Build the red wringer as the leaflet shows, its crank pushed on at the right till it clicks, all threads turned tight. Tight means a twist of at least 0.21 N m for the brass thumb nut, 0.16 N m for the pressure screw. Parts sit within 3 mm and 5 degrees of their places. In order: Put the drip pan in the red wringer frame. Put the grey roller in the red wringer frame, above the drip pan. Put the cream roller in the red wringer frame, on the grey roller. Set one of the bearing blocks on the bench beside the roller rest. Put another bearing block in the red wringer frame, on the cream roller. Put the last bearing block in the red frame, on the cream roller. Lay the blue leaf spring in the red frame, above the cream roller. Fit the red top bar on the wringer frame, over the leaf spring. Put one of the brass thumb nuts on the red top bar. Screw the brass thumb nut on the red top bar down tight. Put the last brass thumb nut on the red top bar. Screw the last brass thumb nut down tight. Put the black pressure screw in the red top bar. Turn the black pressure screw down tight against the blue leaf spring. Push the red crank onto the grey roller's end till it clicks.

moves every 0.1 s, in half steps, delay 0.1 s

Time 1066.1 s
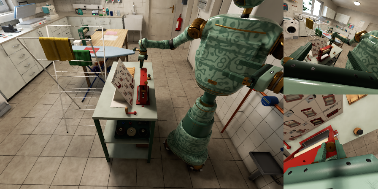C540 R499652528491600503528500596027e570608556 L586562366442507581581490558110e679590343

R503498500
R506482500500500500500
R507468498500500503500
R510472498
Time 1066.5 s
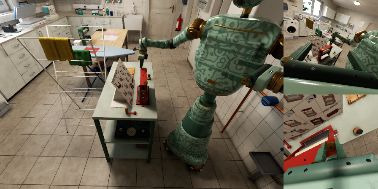C540 R500650528491600503528500596027e570607556 L586562366442507581581490558110e679590343

R511484497
R507494498
R503498500
hold
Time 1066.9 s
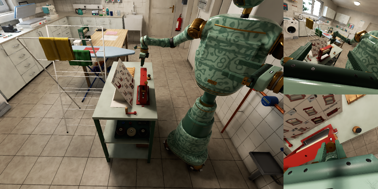C540 R501647528490599502528501596027e571605558 L586562366442507581581490558110e679590343

hold
R494502503503500506500
R487506505504500510500
R489510503503500508500
R494510503
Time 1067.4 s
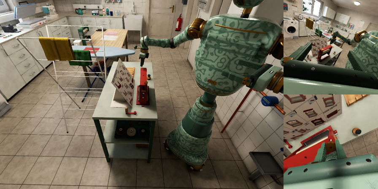C540 R500647528487599504528500596027e571607557 L586562366442507581581490558110e679590343

R497510503e504514490
R499510501
R500508500
R501506499
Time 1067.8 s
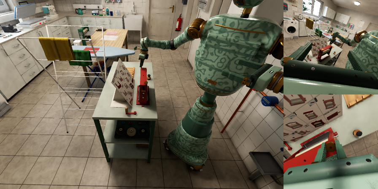C540 R499650529485599505528500596027e572609556 L586562366442507581581490558110e679590343

R501504499
hold
hold
hold
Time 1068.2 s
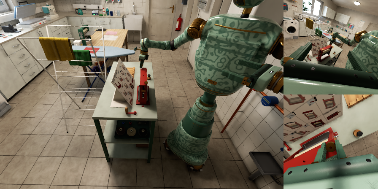C540 R499651529485599505528500596027e573610555 L586562366442507581581490558110e679590343

R501502501
R501504501
R500504500
R500504500
R500504500
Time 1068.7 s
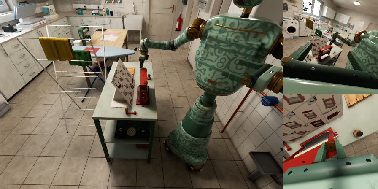C540 R499652529485599505528500596027e573610555 L586562366442507581581490558110e679590343

R500504500
hold
hold
hold
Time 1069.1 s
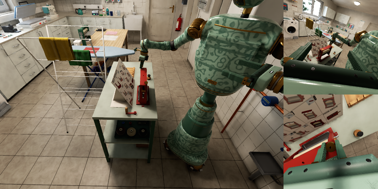C540 R499653529485599505528500596027e573611555 L586562366442507581581490558110e679590343

R500502500
R500504500
R500506500
R500504500
hold
